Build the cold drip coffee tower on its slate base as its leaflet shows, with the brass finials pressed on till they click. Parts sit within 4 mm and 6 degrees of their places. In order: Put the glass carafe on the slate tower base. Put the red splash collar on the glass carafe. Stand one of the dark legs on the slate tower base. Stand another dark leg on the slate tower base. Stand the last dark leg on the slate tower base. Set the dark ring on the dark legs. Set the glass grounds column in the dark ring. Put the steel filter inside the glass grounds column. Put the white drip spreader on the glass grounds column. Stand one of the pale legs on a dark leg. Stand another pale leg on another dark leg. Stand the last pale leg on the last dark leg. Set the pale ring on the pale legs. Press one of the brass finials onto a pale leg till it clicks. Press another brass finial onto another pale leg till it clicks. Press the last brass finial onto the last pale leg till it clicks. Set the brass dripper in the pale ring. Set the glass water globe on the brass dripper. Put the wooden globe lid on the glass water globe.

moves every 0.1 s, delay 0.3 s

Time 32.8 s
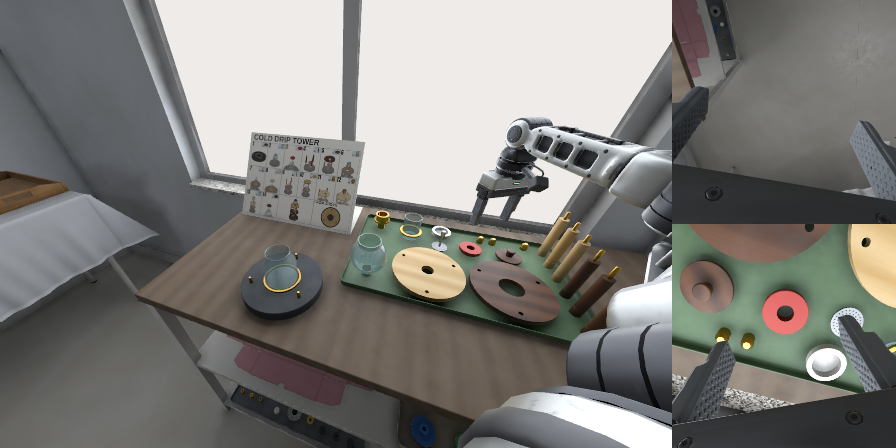C535 R605589372500600499402500479081e609534300 L411504247501600500436501423110e404483183 E469535

R500508500
hold
hold
R498511506
R496522512
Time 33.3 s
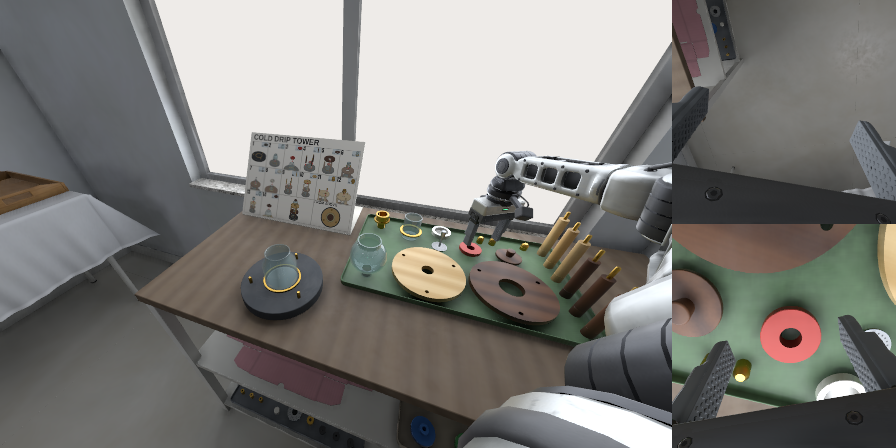C535 R606604372500600500402500479081e608536301 L411504247501600500436501423110e404483183 E469535

R495525512
R497521508
R499515503
R500509501
hold
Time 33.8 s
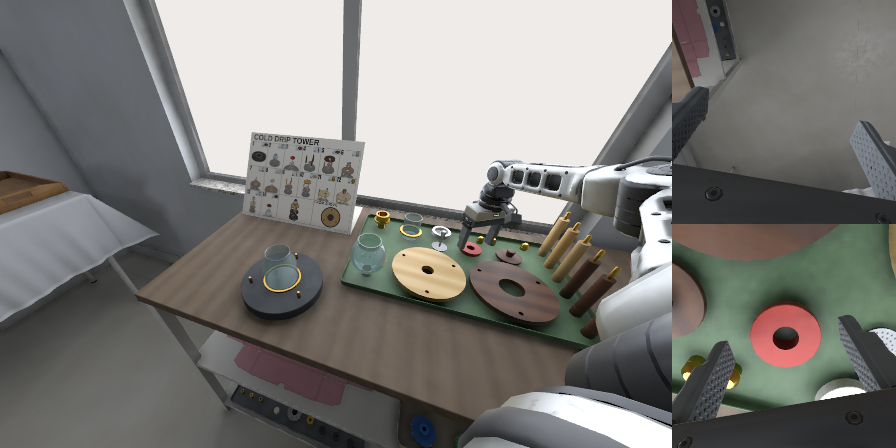C535 R604611376500600500402500479081e603536307 L411504247501600500436501423110e404483183 E469535

hold
R499500500500500500465
hold
hold
hold
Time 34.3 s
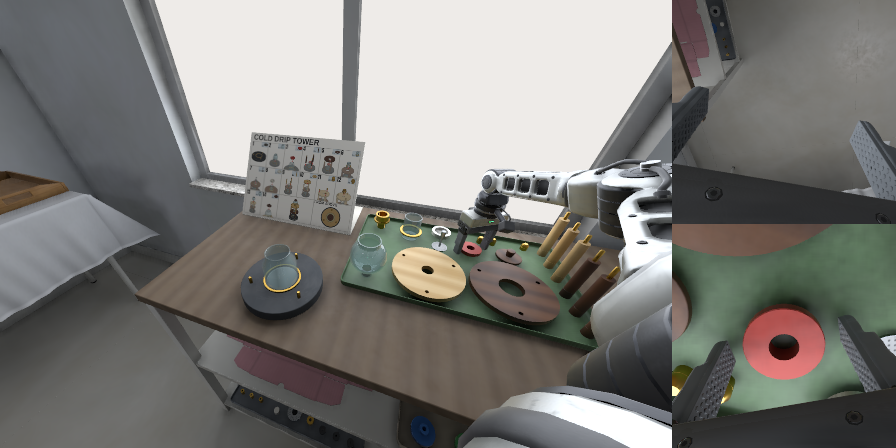C535 R604616377500600500402500479081e601537309 L411504247501600500436501423110e404483183 E469535

R500497500
R500485500
R500471500
R501458500
R500449500
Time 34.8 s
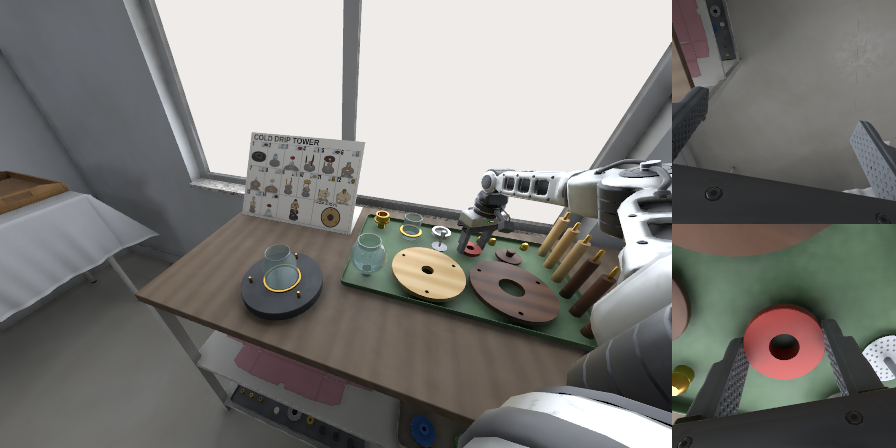C535 R604616377500600500402500479056e601537309 L411504247501600500436501423110e404483183 E469535

R500445500
R499445499
R493448498
R483455496
R467472492
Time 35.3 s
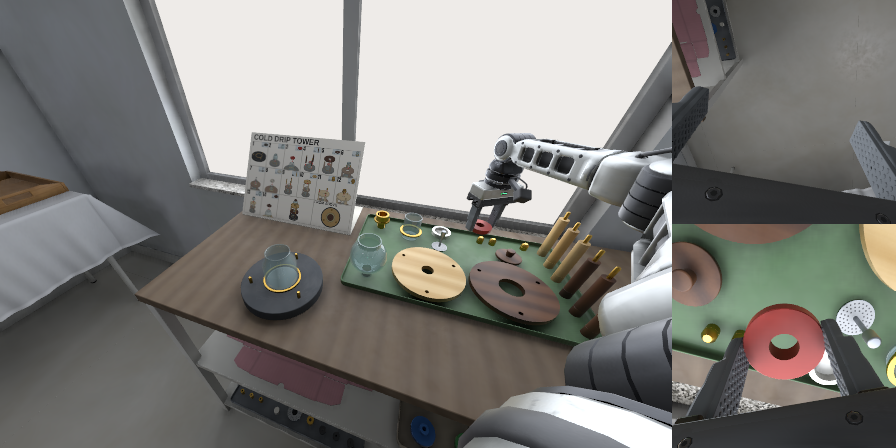C534 R604592377500600501402500479056e605534305 L411504247501600500436501423110e404483183 E469535

R453488489
R447497488e499496499
R446500487
R445501487
R445503487
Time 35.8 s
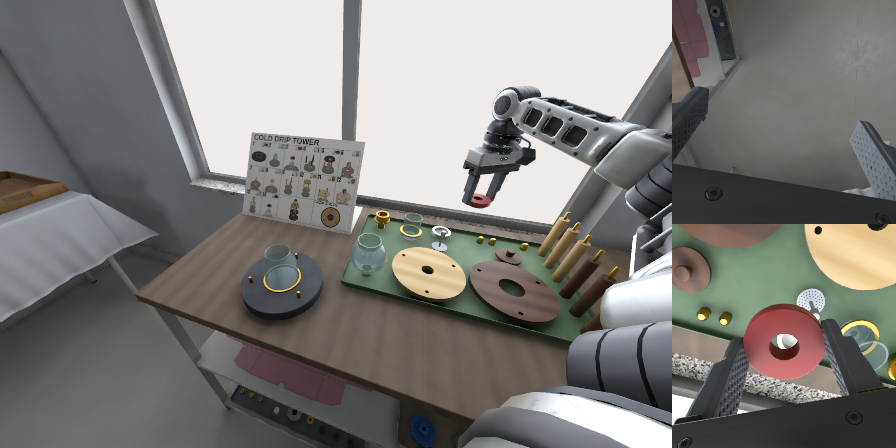C534 R591573374500600501402501479056e605531304 L411504247501600500436501423110e404483184 E469535

R445504487
R446504487
R446505487e482490514
R446506487e479488515
R446505487
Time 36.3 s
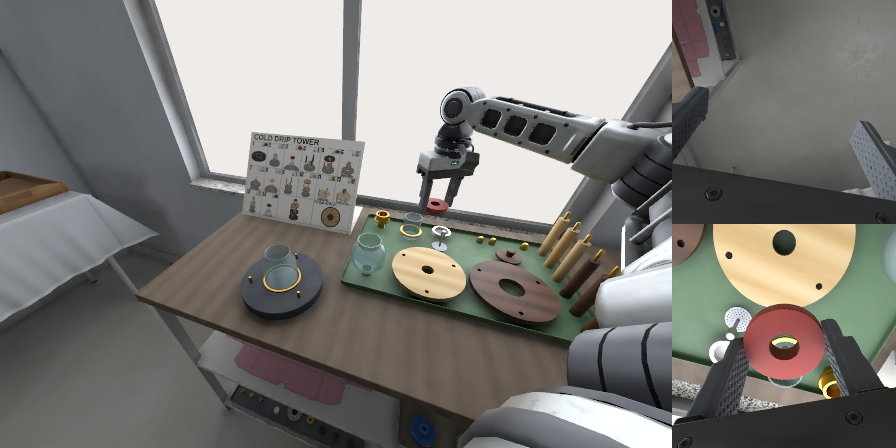C535 R561573367501600500402501479056e601528308 L411504247501600500436501423110e404483184 E469535

R447506487
R447506488
R447506488
R447505487e464492515
R447505487e460492514
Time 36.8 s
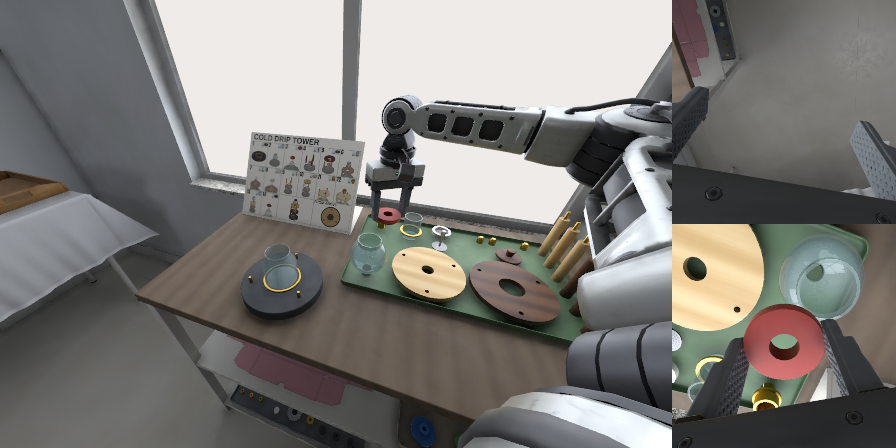C535 R532576360500600500402500479056e589523317 L411504247501600500436501423110e405483184 E469535

R447505488e459495512
R447506488e457497510
R447506488e455497507
R448505488
R454504489
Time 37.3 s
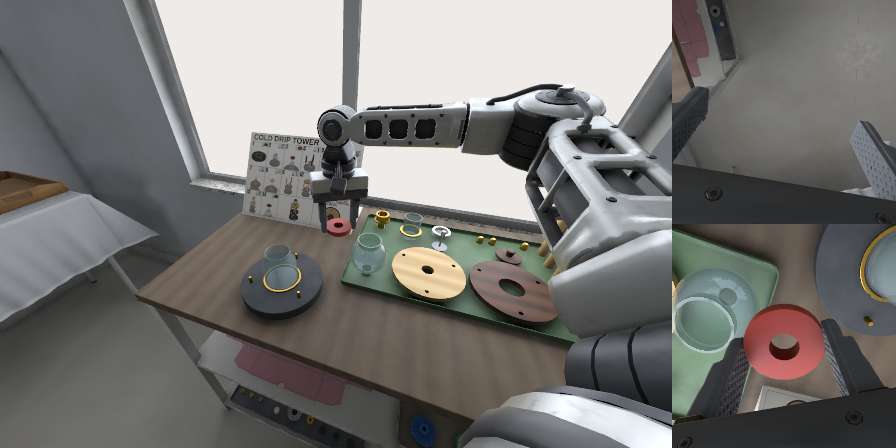C534 R503580353500600500402500479056e568520325 L411504247501600500436501423110e404483184 E469535

R461504490
R470503493
R479502495
R489501498
hold
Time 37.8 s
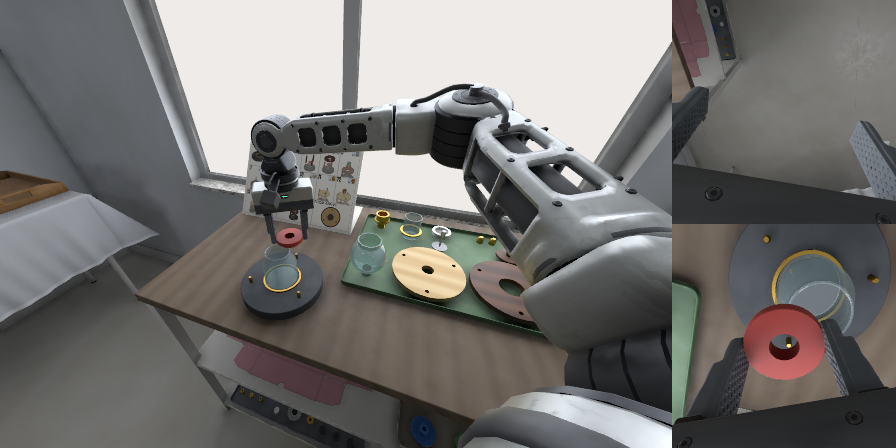C535 R477582347500600500402500479056e545520327 L411504247501600500436501423110e405483184 E469535

hold
hold
hold
R500505500
R501510500
R501511499
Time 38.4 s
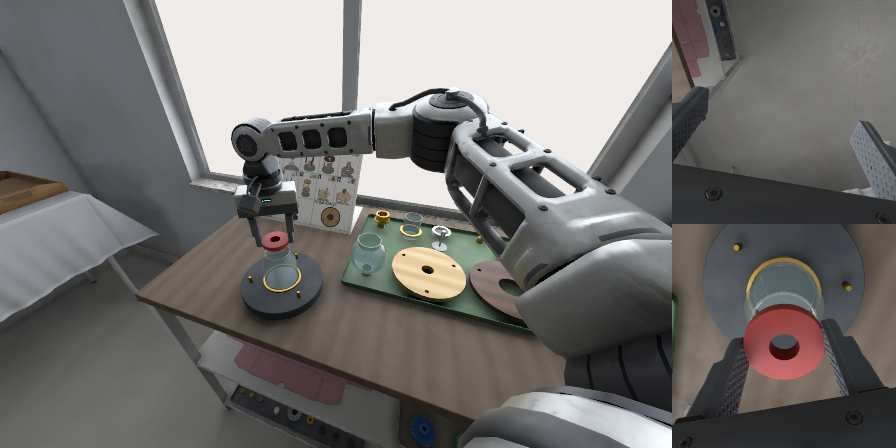C535 R471583346500600500402500479056e540521327 L411504247501600500436501423110e405483184 E469535

R500508500
R500506500
R500506500
R500505500
R500506500e498500500
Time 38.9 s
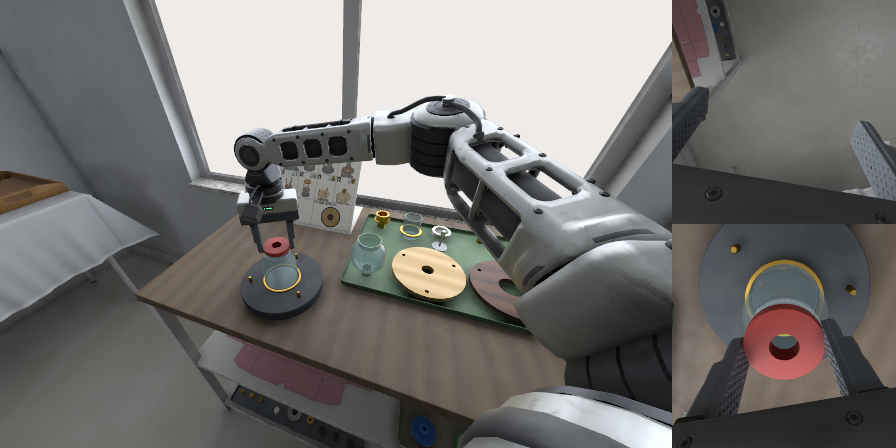C534 R471587346500600500402500479056e540522327 L411504247501600500436501423110e404483184 E469535

Re498500500
hold
hold
hold
R500501500500500500520
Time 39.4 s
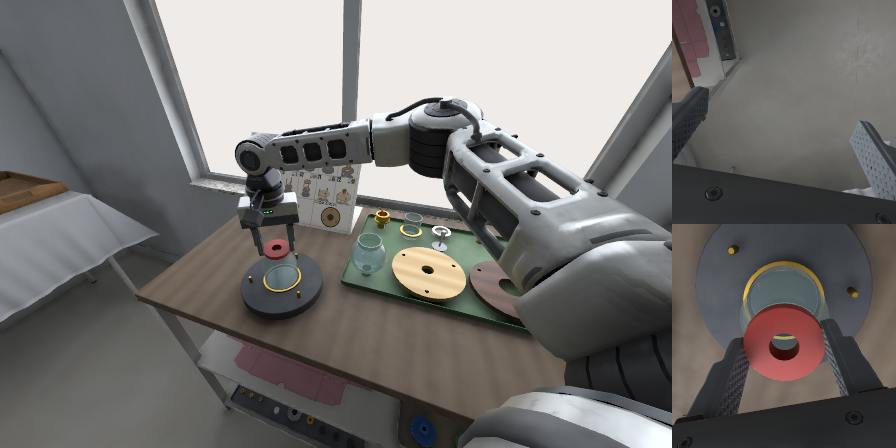C534 R471589346500600500402500479055e540523327 L411504247501600500436501423110e405483184 E469535

hold
R500500500
hold
R500498500
R500492500
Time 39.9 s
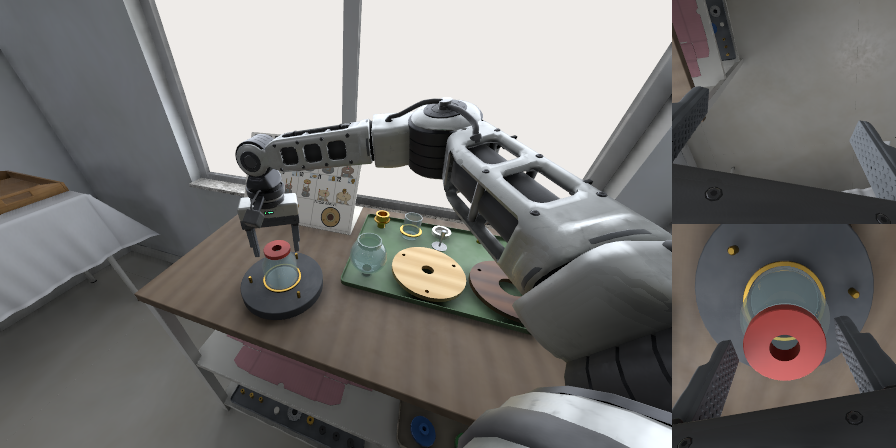C535 R471590346500600500402500479075e540523327 L411504247501600500436501423110e404483183 E469535

R503485500
R519480499501502500500
R536479497501504500500
R548485495501506500500e548489498
R553493495501506500467e552493495
R555497495501506499500e553499492
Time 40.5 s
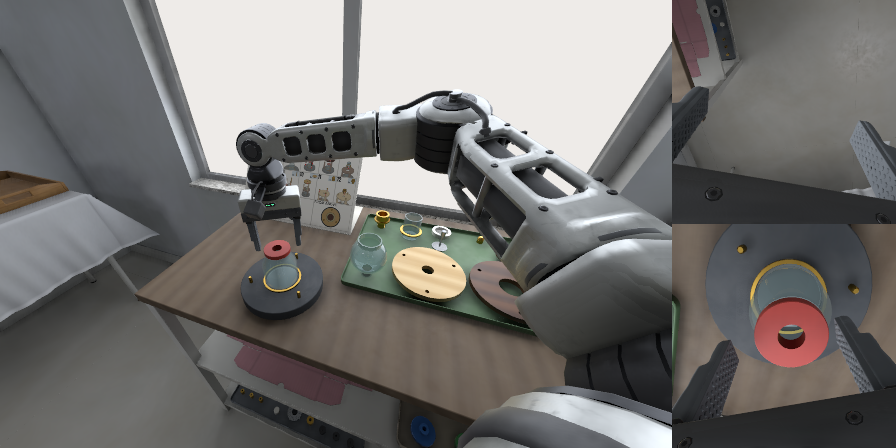C535 R474584346500600501402500480075e544520327 L411504247501600500436501423110e405483184 E469535

R556498495501506499500e553502488
R556498495501506500500e553505484
R555497495501506500500
R556497495501506499500
R556498495501506499500
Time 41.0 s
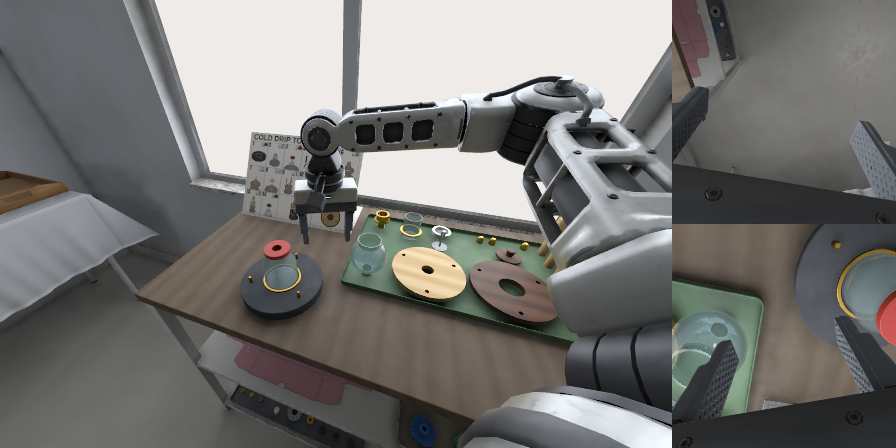C535 R502579343500600503400500491075e572518323 L411504247501600500436501423110e404483184 E469535

R556498495501506499500
R555497495501506499500
R555497495501506499500
R556498496501506499500
R557498496501506499500
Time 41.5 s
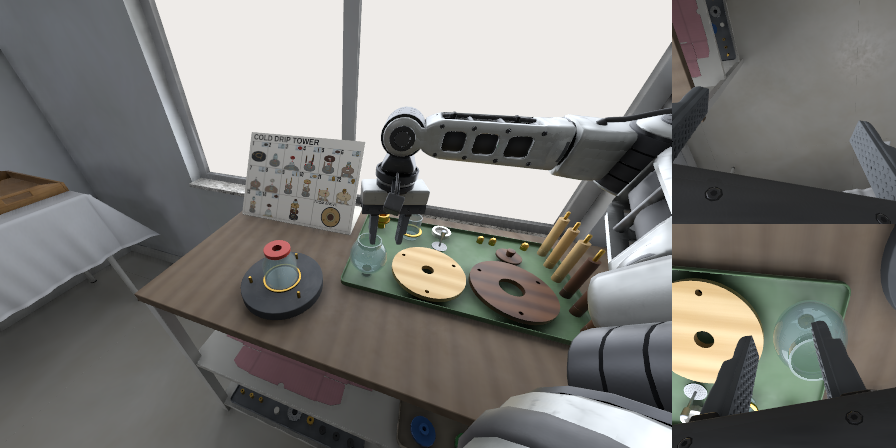C535 R532578340500600506400500502042e599526310 L411504247501600500436501423110e404483184 E469535

R556497495501506499500
R556497495501506499500e516529465
R556498496501506499500e514524464
R556498495501506499500e512512464
R557497495501506499500e511502464
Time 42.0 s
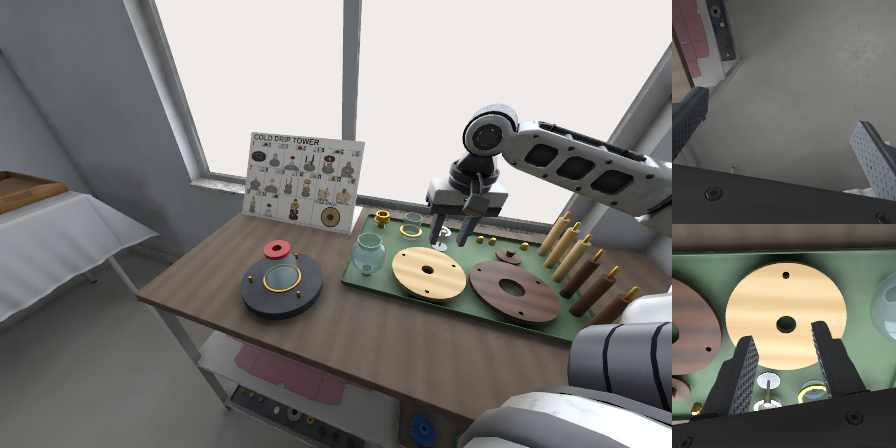C535 R562576337501600508401500514042e616541289 L411504247501600500436501423110e404483184 E469535

R557497495501506499500e509496466
R556497496501506499500e508488468
R556497496501506499500e507484468
R556497495501506499500e505481471
R556497495501506499500e503479476
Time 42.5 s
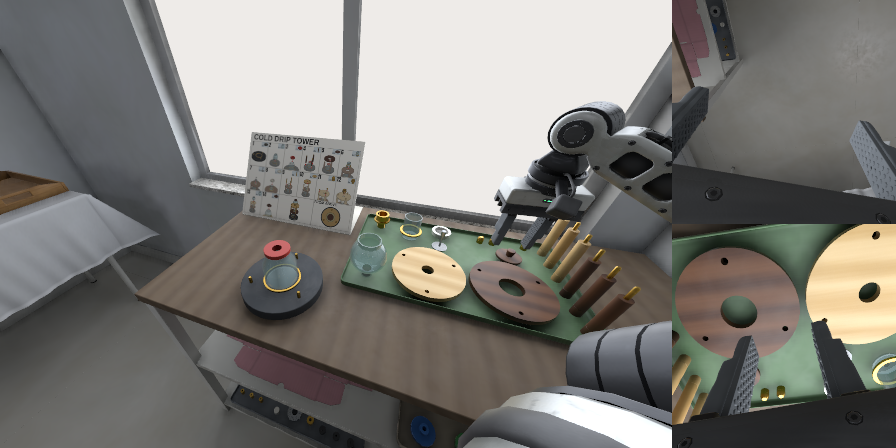C535 R593575334502599510403500525042e622547269 L411504247501600500436501423110e404483184 E469535

R555497495502506499500e502485482
R551497496502506499500e500494489
R545498496501505499500
R535498497501504499500
R526499498501503500500
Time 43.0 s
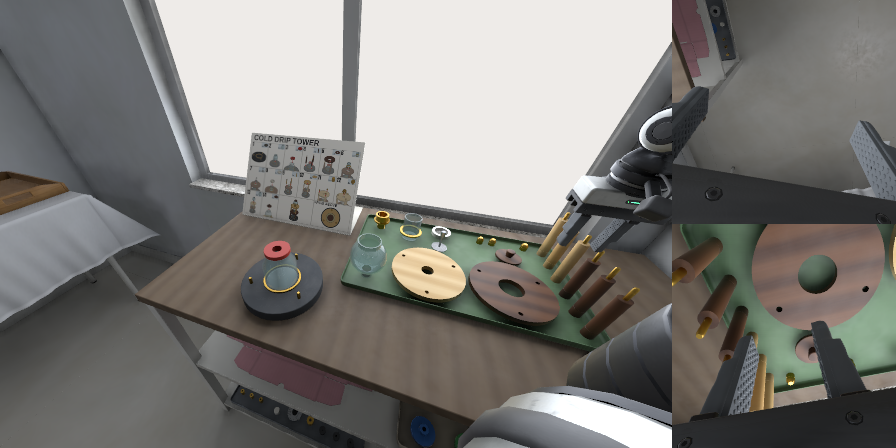C534 R623573331504599511406500535042e625537255 L411504247501600500436501423110e404483184 E469534

R514499499
R504500500500501499500
hold
hold
R502511507
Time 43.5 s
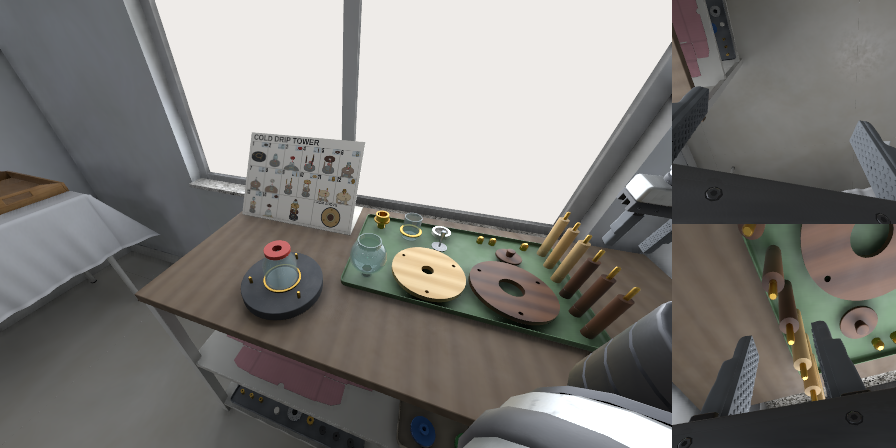C534 R640572330505599513409499541042e625537254 L411504247501600500436501423110e404483183 E469535

R505522514
R505529515
R504532511
R503534508
R502533506
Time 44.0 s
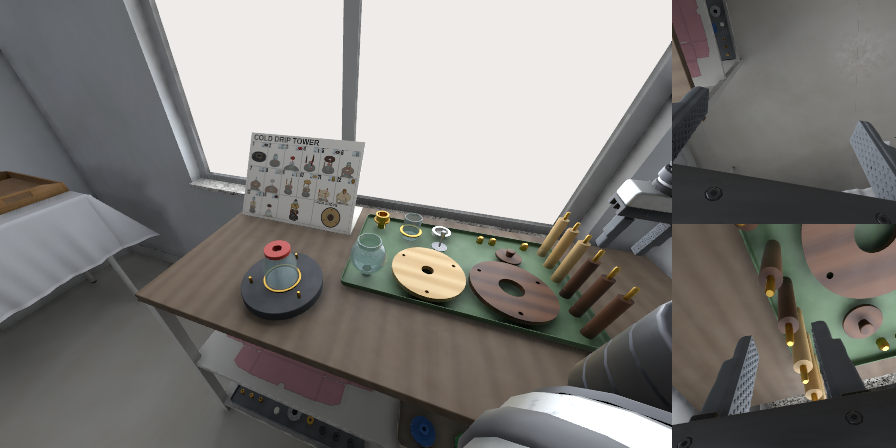C534 R641577333506599513409500542042e625537256 L411504247501600500436501423110e404483183 E469535

R501527504e500507504
R501520502e500506503
R501513501e500503502
R500508501e500501502
Re500501501
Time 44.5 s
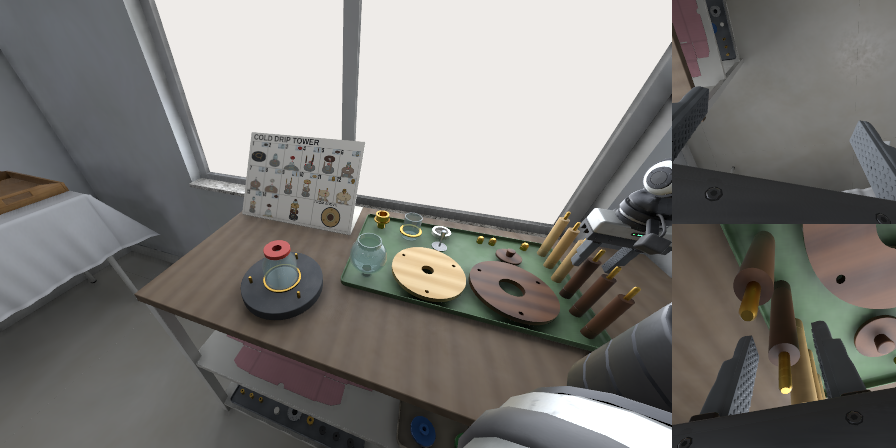C534 R643594337506599512409500542042e624539259 L411504247501600500436501423110e405483184 E469534

R500501500
hold
R500500500500500500467
hold
hold
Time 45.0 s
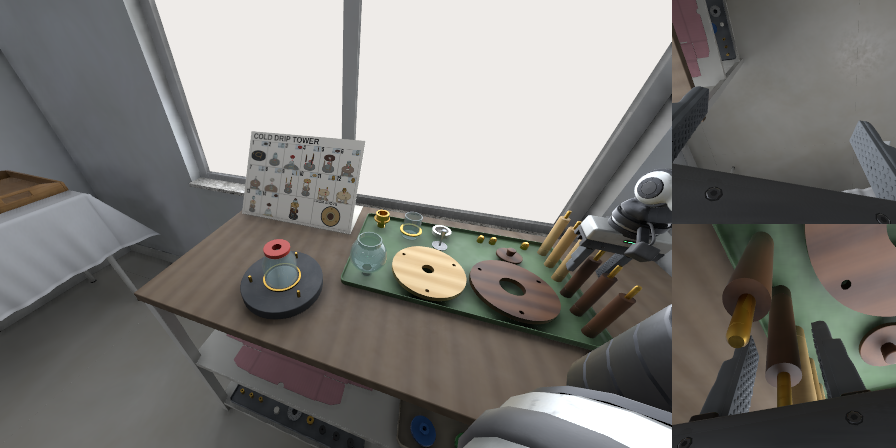C535 R643597337506599513409500542042e624540260 L411503247501600500436501423110e405483184 E469535

hold
R500498500
R500490500
R500479500
R500468500
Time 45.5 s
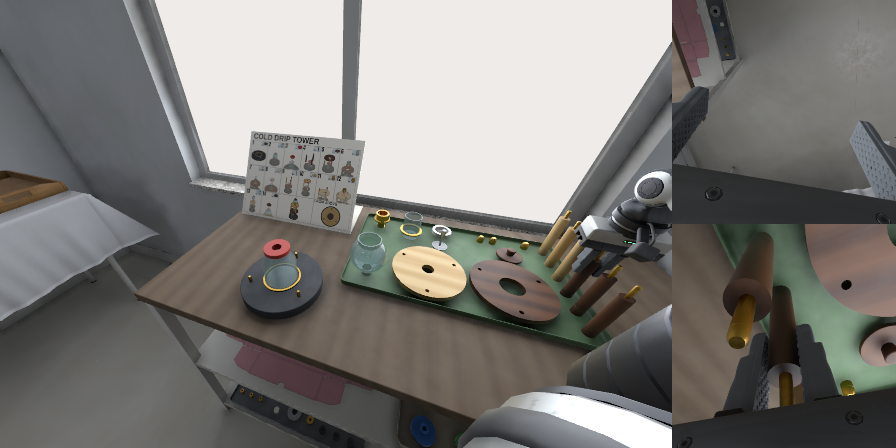C535 R643597337506599513409500542021e624540260 L411503247501600500436501423110e405483184 E469535

R500459500
R500451500
R500447500e499494509
R499446500e498492513
R495449502e497483512
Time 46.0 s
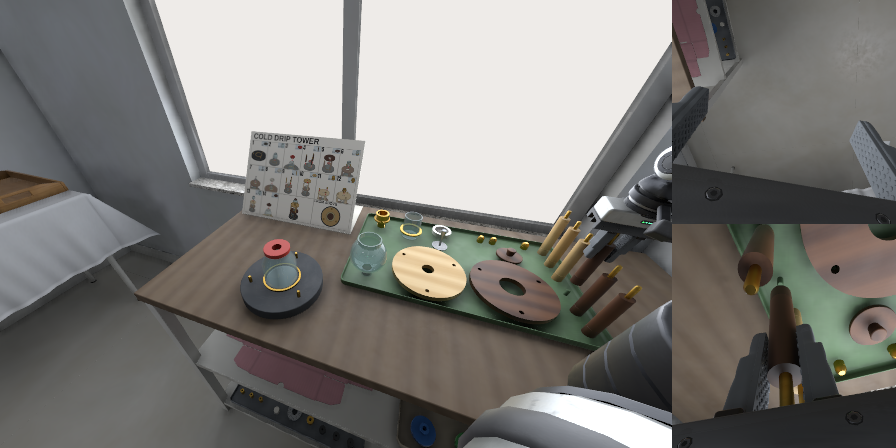C535 R643584337506599513409500542021e624537260 L411503247501600500436501423110e405483184 E469535

R479461508500502500500e497475510
R461475515500504500500e496477511
R452489519500505500500e496481511
R449498519500505501500e495489517
R448501518500505501500
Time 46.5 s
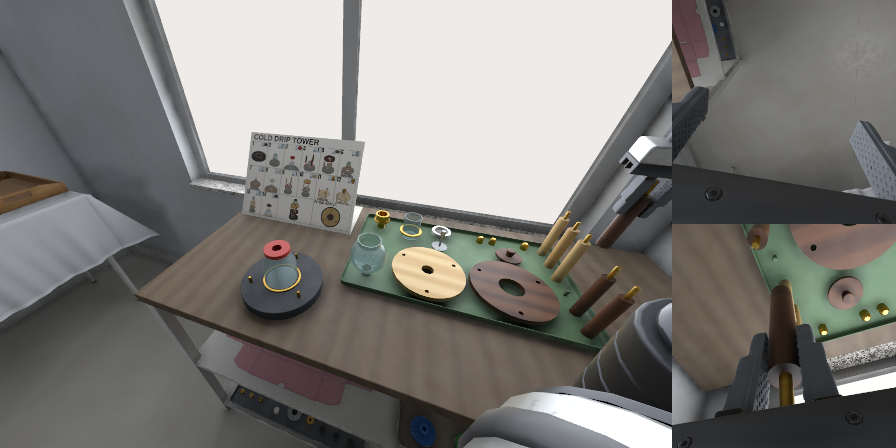C534 R639558339506599513410500543021e624530266 L411504247501600500436501423110e404483184 E469535

R447502518500505500500
R448501517500505500500
R448501516500505501500
R448501515500505501500
R450501514500504500500
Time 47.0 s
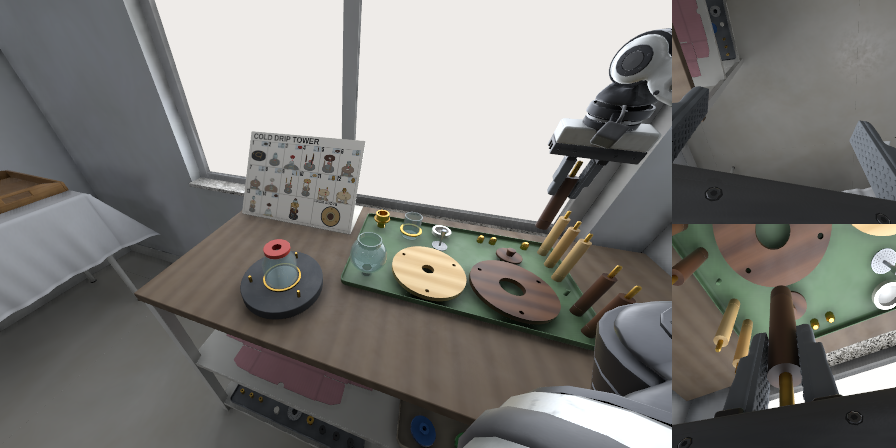C535 R612555349508599512414500552021e621525276 L411503247501600500436501423110e405483184 E469535

R462501509500503500500
R476501505500502500500
R483500503500502500500
R483501503500502501500e493502510
R483501504e493500510
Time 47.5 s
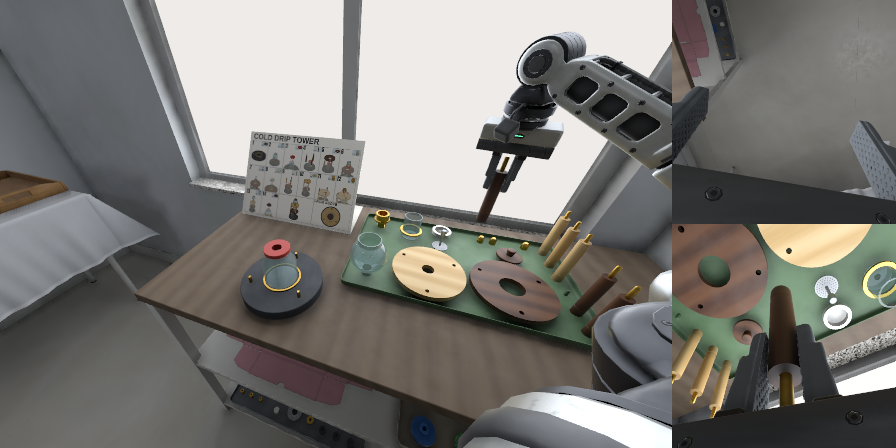C535 R586555356508599511419501558021e613533294 L411504247501600500436501423110e405483183 E469535

R483500504500501500500e493496509 Le500498499
R472500505500503500500e488495514 Le501501500
R455499506501505500500e479494523
R443499507501505499500e472492528
R442501505500505500500e470494528
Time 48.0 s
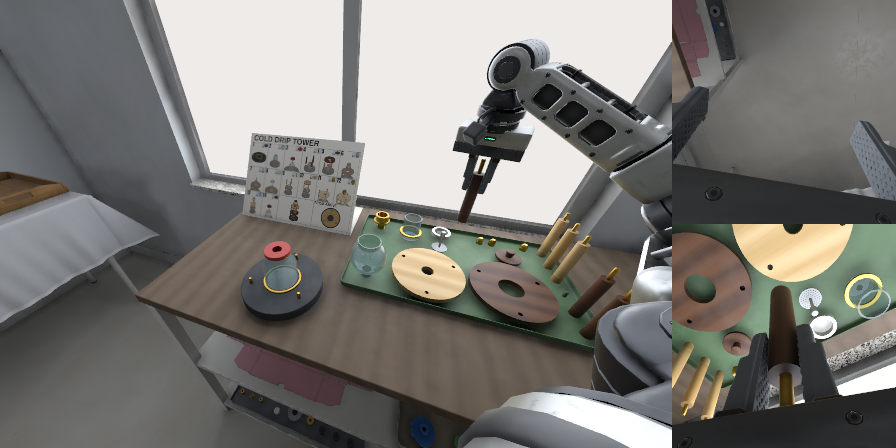C534 R576557358508599511420500561021e609536300 L411505247501600500436501423110e404483183 E469535

R445501502500505501500e468494526
R446502500500505501500e469490522
R445501499500505500500e468484519
R445501497500505500500e466481517
R446501496500505501500e465479514
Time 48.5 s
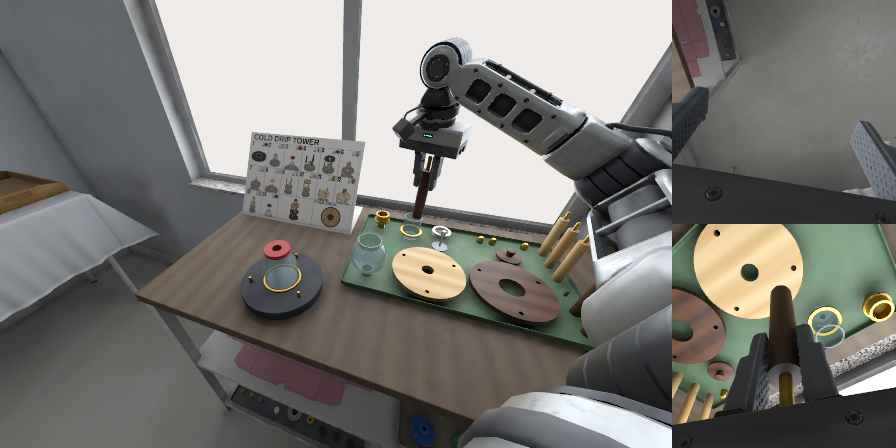C535 R549557361510599510427500568021e595532314 L411504247501600500436501423110e405483183 E469535

R446501494500505501500e462479512
R446500492500505500500e460483510
R446500491501505500500e458488509
R446501490501505501500
R446501489500504501500
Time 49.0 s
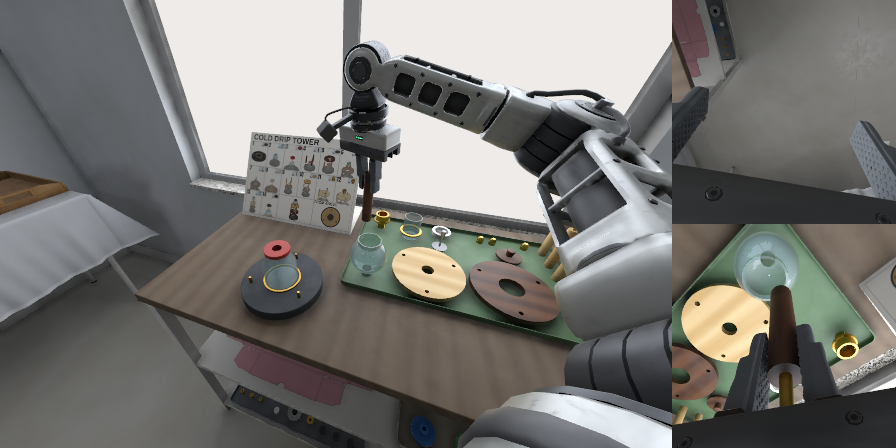C535 R519557359511599509434500575021e575522323 L411504247501600500436501423110e405483183 E469535

R447501487500504500500
R447501486500505500500
R447501486500505501500e451494494
R448501485500505501500
R448503485501505500500
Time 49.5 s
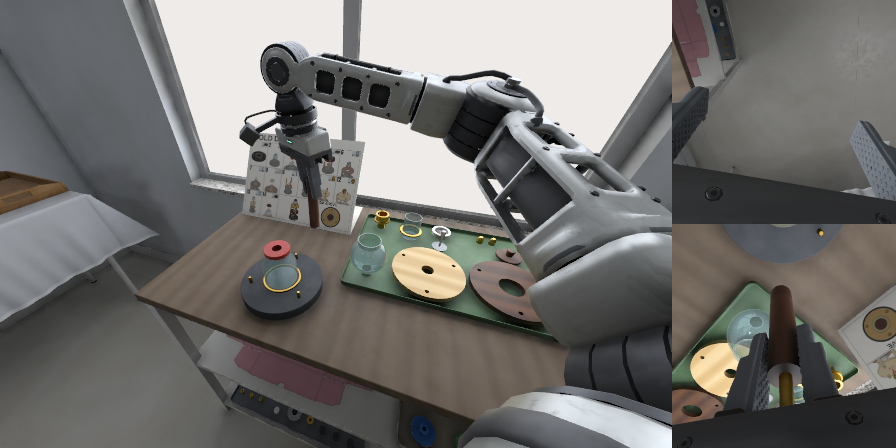C535 R489558353512599508441500580021e550518327 L411504247501600500436501423110e405483183 E469535

R448507484501505500500
R458519487500504501500
R472534492500502501500
R486543497
R495542499
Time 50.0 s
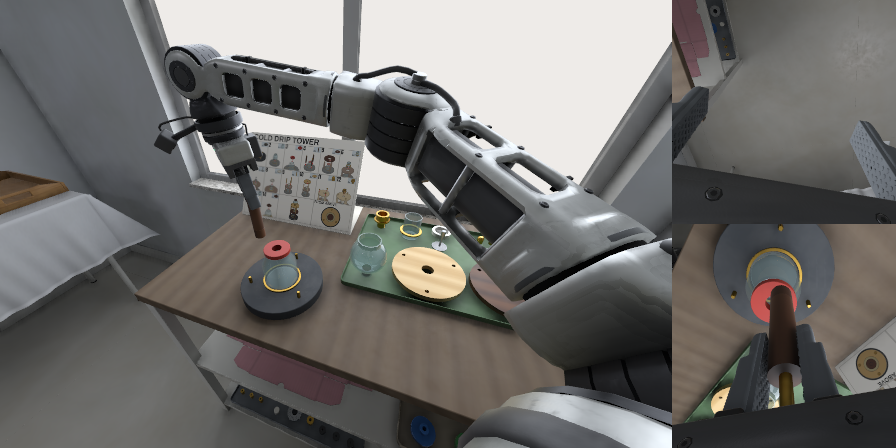C535 R461559345513599507449500586021e522517321 L411504247501600500436501423110e405483183 E469535

R500533500e503512504
R501524500e502509503
R500513500e501505501
R500506500e500504501
Re501500500
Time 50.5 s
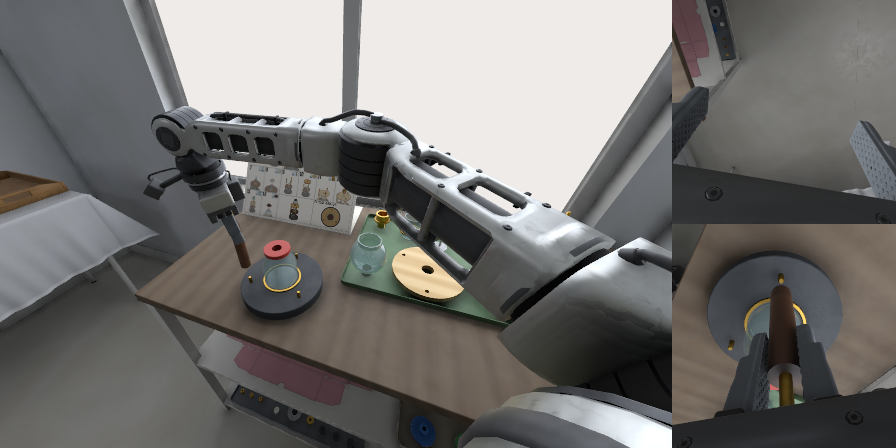C535 R453579343512599507451500587021e516527320 L411504247501600500436501423110e405483183 E469535

hold
hold
hold
hold
R500506500
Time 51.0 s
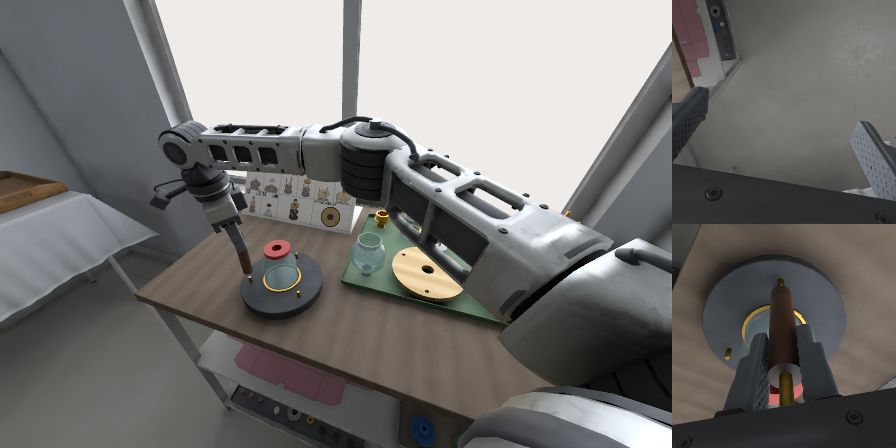C535 R453583343512599507451500587021e516528320 L411504247501600500436501423110e405483184 E469535

R500512500
R500512500
R500508500500501500500
R500506500
R500506500
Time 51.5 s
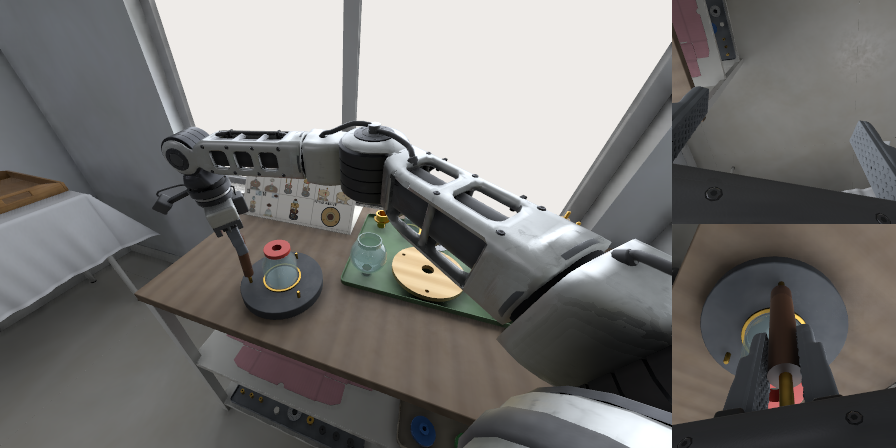C535 R453586343512599507451500587021e516529320 L411504247501600500436501423110e405483183 E469535

R500505500
R500503500
R500501500
hold
R500500500
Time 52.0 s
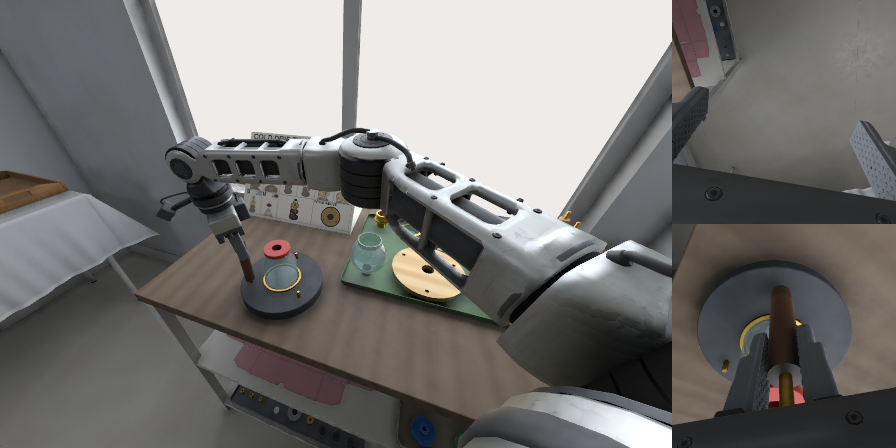C535 R453589343512599507451500587021e516531320 L411504247501600500436501423110e405483184 E469535

hold
R500501500
R500505500
R500509500
R500508500
R500505500500500500517
R500502500
hold
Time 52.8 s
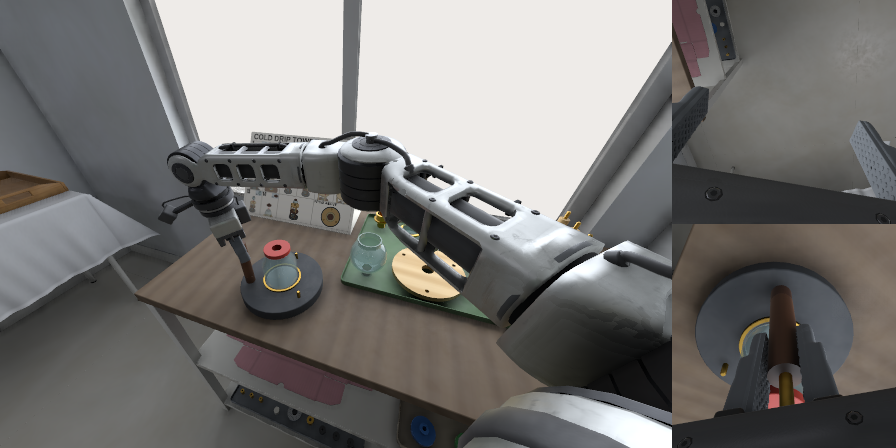C535 R453591343512599507451500587021e516533321 L411504247501600500436501423110e405483184 E469535

hold
R500497500
R500485500
R500471500
R500460500
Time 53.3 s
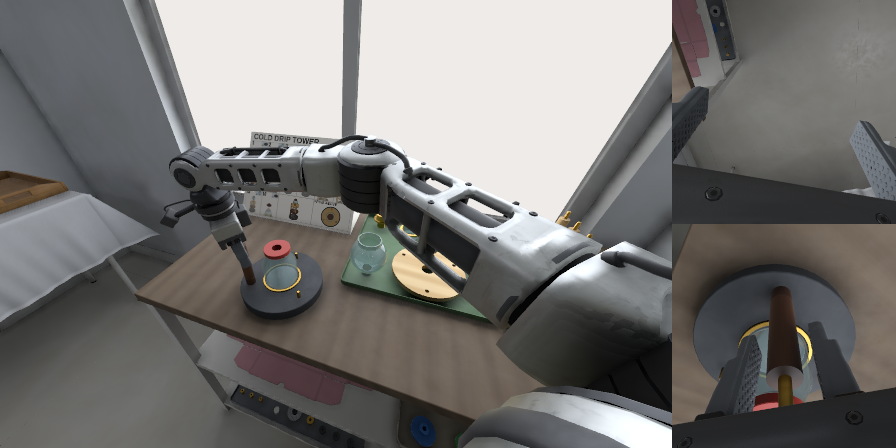C535 R453592343512599507451500587038e516533321 L411504247501600500436501423110e405483183 E469535

R503455500
R516461498e516478505
R532473496500500499500e532482512
R545487495e547488515
R552497494500500499504e553496515
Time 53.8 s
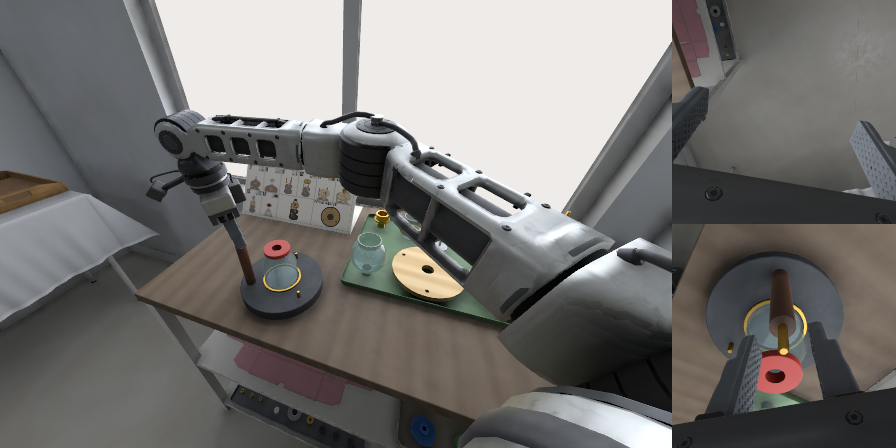C535 R453576343512599507451500587038e516526320 L411504247501600500436501423110e405483184 E469535

R555501493501501498500
R555502493
R554503493
R554502493500501498500
R555502493
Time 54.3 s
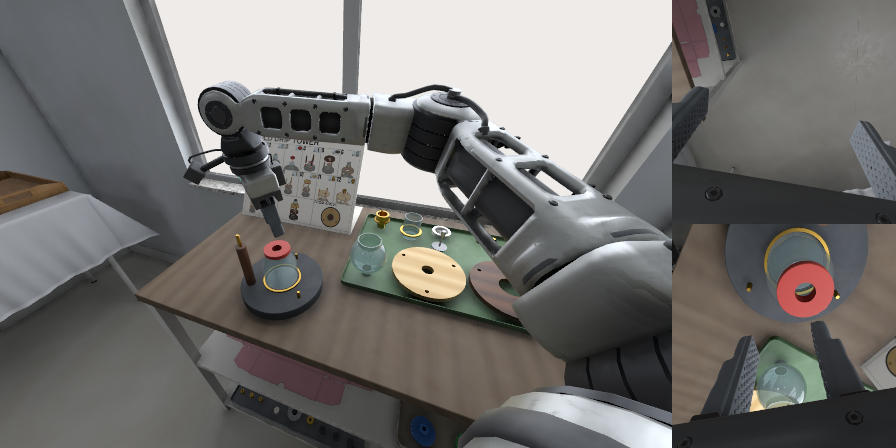C535 R477569340513599508452499587042e541521327 L411504247501600500436501423110e405483183 E469535

R555502493
R555502493e551503486
R555501493500501498500
R555501493
R555502493500500498500
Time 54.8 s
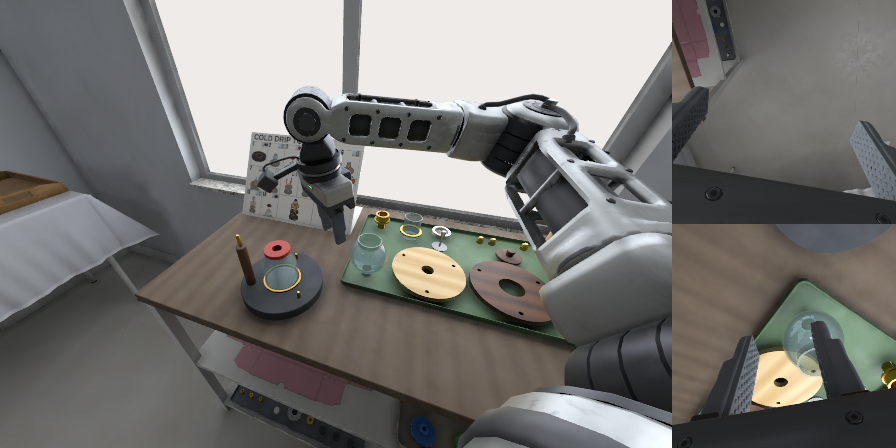C534 R506570336515598509452499588042e570524325 L411504247501600500436501423110e405483183 E469535

R555502494
R554502493500501498500
R554502493
R554501493
R555501493500500499500
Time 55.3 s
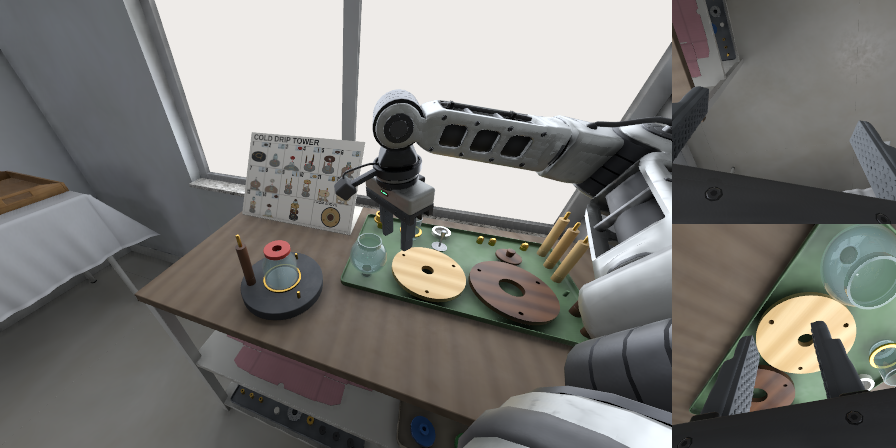C535 R536571332517598509453500588042e596528312 L411504247501600500436501423110e405483183 E469535

R554501494501501498500
R554501493
R553502493
R554502493500500498500e517508451
R554502493e513497451
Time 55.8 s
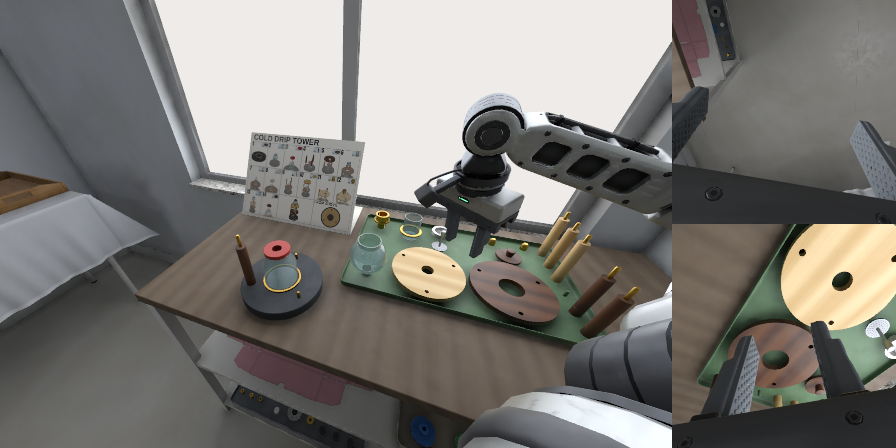C534 R566572329519598510454500589042e616538289 L411504247501600500436501423110e405483183 E469535

R554501493501501498500e509489452
R554500494e506482454
R554500494e501477458
R553501494501501498500e499484466
R549501494
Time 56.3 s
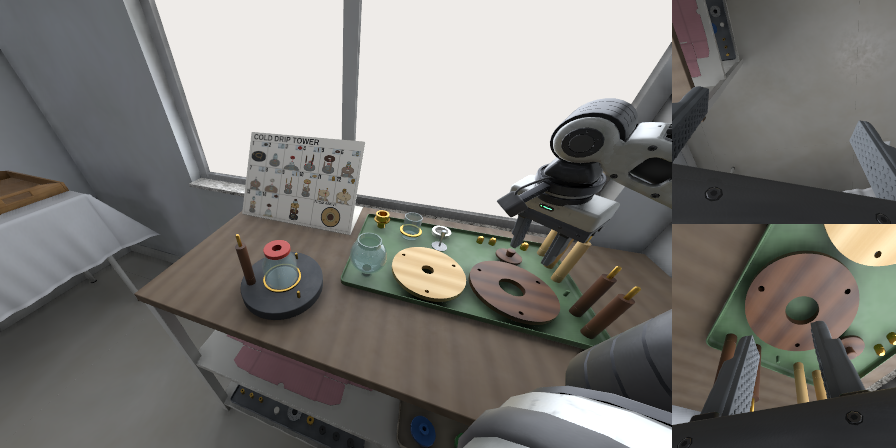C535 R595572324521597511455500589042e624539263 L411504247501600500436501423110e405483183 E469535

R544501495
R535501495
R525501496500500499500
R513500498
hold
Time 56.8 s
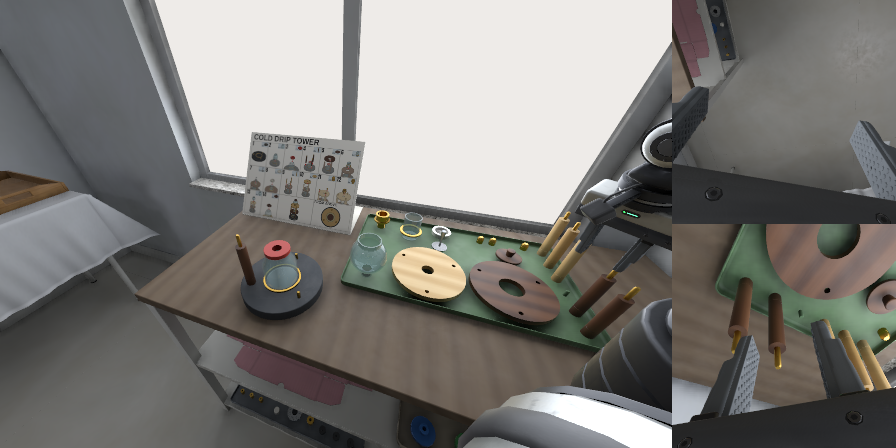C535 R623573321522597511456500590042e624533245 L411504247501600500436501423110e405483183 E469535

hold
hold
R507510504
R515520508
R517528509
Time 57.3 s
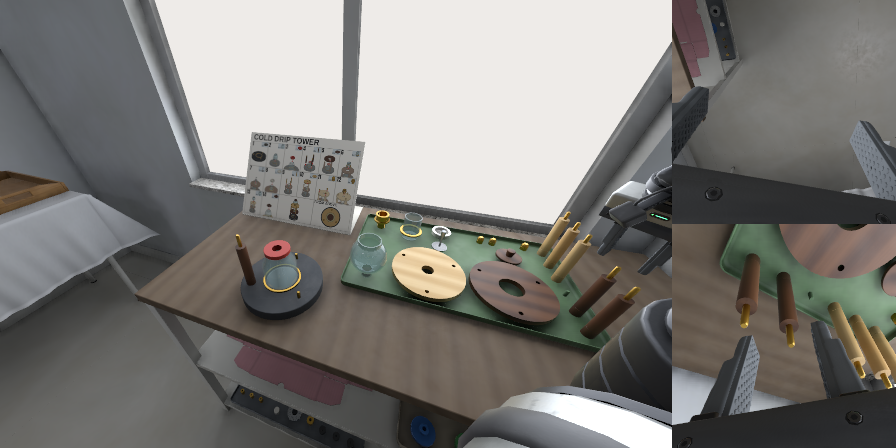C535 R629573320523597511456500590042e624533243 L411504247501600500436501423110e405483183 E469535

R514531508
R511533506e501509503
R508532504
R506527503
R505520502
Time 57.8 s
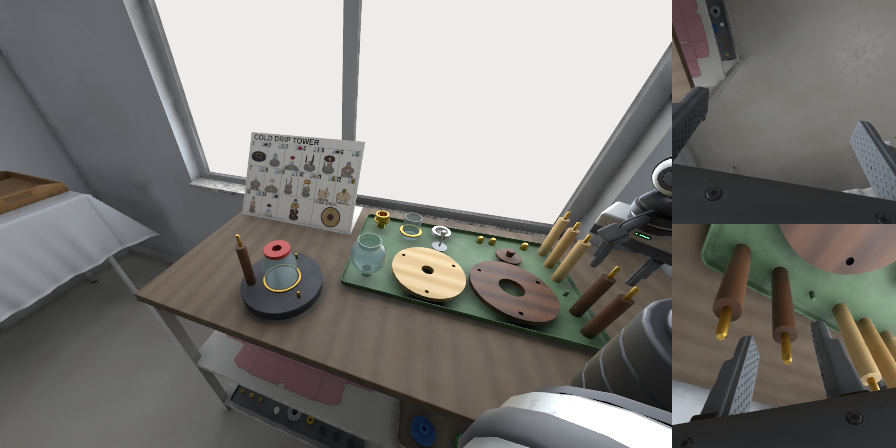C534 R636586324523597511456500590042e624534245 L411504247501600500436501423110e405483183 E469535

R503513502
R502508501
hold
hold
R500500500500500500468
